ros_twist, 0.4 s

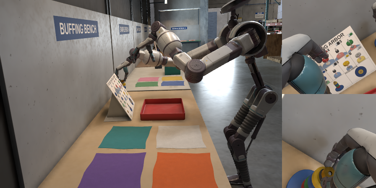R 1006 -153 182, 3 -1 -100, 100 1 3, 24, tips 22 35 153, 30 79 155, 6 80 154. L 776 151 376, 0 0 -100, -100 0 0, 119, tips 22 14 152, 30 -130 154, 6 -130 154. Base. Camera 614 2005 586, 10 -96 -24, -99 -9 -5

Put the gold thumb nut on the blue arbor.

right_twist: {linear: {x: -0.001, y: 0.001, z: -0.003}, angular: {x: 0.00, y: 0.00, z: 0.00}}
right_gripper: {position: 0.028}
right_thumb: {thumb_x: -0.005, thumb_y: -0.039, thumb_z: 0.007}
right_index: {index_x: 0.000, index_y: 0.027, index_z: 0.007}
right_middle: {middle_x: -0.001, middle_y: 0.017, middle_z: 0.004}
left_twist: {linear: {x: 0.000, y: 0.000, z: 0.000}, angular: {x: 0.00, y: 0.00, z: 0.00}}
left_gripper: {position: 0.119}
left_thumb: {thumb_x: 0.000, thumb_y: 0.000, thumb_z: 0.000}
left_index: {index_x: 0.000, index_y: 0.000, index_z: 0.000}
left_middle: {middle_x: 0.000, middle_y: 0.000, middle_z: 0.000}
cmd_vel: {linear: {x: 0.000, y: 0.000}, angular: {z: 0.000}}
